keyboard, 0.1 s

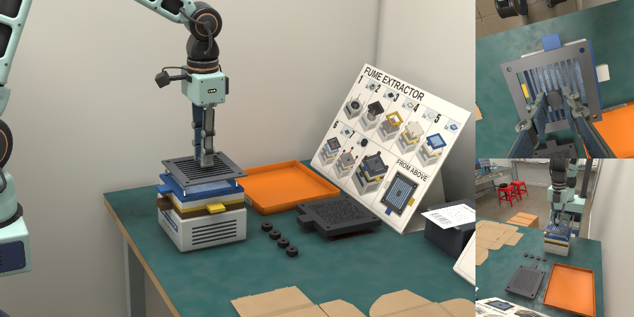R -65 614 1501, 0 100 1, -42 -1 91, 24. Base. Camera 806, 0 38 92, 100 -1 0

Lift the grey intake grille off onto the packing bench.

> d9 s21 x12
